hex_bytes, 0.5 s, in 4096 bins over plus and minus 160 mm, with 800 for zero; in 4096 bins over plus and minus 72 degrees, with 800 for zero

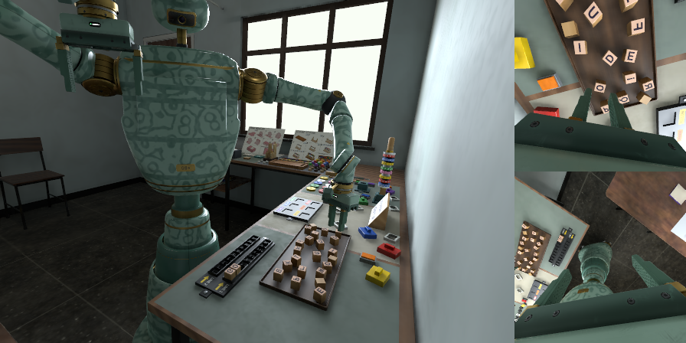R -305 -32 517, 0 100 0, -96 0 -27, 110. L 277 362 750, -1 100 1, -52 -1 85, 31. Base. Camera 437, 1 24 97, 100 -4 0

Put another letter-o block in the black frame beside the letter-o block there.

8008008008008008000007F07F8A1E8097F6800B7F800800800
